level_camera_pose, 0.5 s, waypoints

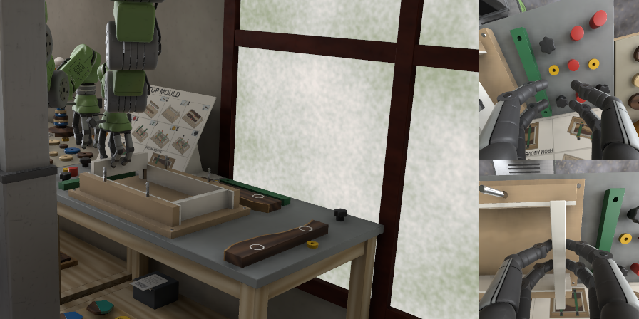R -337 460 1760, 0 100 1, -73 0 68, 11, tips 19 -13 145, 18 14 146, -18 14 146, -18 -14 145. L -453 440 1905, 1 100 0, -53 1 85, 34, tips 18 25 146, 18 -25 147, -18 -25 147, -18 25 147. Base. Camera 1333, 1 24 97, 100 -4 0
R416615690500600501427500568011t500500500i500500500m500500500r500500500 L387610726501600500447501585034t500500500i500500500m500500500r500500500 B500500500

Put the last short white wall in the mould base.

R416621690499600502427498568000t500524488i500466480m500465479r500535480 B500501500
